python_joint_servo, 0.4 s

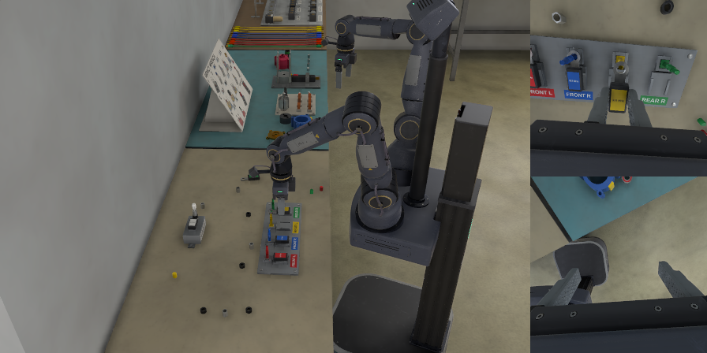R joints -12 3 -27 89 -18 83 -14, 377 -389 246, 0 0 -100, 0 -100 0, 110. L joints 19 7 10 119 -26 53 26, 348 301 89, 0 0 -100, 35 -94 0, 25. Torso joints 498. Base. Camera -231 1576 1177, 37 -74 -57, -90 -43 -3
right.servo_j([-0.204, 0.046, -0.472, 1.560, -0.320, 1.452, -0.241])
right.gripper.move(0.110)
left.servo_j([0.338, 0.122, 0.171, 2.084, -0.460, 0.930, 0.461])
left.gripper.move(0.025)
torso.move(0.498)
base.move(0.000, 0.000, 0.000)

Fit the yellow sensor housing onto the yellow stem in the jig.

left.servo_j([0.344, 0.164, 0.156, 2.109, -0.491, 0.865, 0.492])
left.gripper.move(0.020)
